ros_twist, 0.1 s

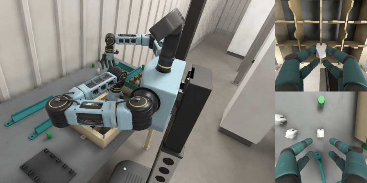R 477 -369 105, 0 1 -100, -93 37 1, 38, tips 19 -27 131, 19 27 131, -19 27 131, -19 -27 131. L 249 18 106, 0 2 -100, -23 -97 -2, 19, tips 19 17 131, 19 -18 131, -19 -14 130, -19 12 129. Base. Camera -6 696 760, 17 -80 -57, -93 -32 17

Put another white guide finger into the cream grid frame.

right_twist: {linear: {x: -0.003, y: -0.004, z: -0.010}, angular: {x: 0.00, y: 0.00, z: 0.00}}
right_gripper: {position: 0.038}
right_thumb: {thumb_x: 0.000, thumb_y: 0.000, thumb_z: 0.000}
right_index: {index_x: 0.000, index_y: 0.000, index_z: 0.000}
right_middle: {middle_x: 0.000, middle_y: 0.000, middle_z: 0.000}
right_ring: {ring_x: 0.000, ring_y: 0.000, ring_z: 0.000}
left_twist: {linear: {x: 0.000, y: 0.000, z: 0.000}, angular: {x: 0.00, y: 0.00, z: 0.00}}
left_gripper: {position: 0.004}
left_thumb: {thumb_x: 0.000, thumb_y: 0.000, thumb_z: 0.000}
left_index: {index_x: 0.000, index_y: -0.009, index_z: 0.000}
left_middle: {middle_x: 0.000, middle_y: -0.016, middle_z: -0.002}
left_ring: {ring_x: 0.000, ring_y: 0.005, ring_z: -0.009}
cmd_vel: {linear: {x: 0.000, y: 0.000}, angular: {z: 0.00}}
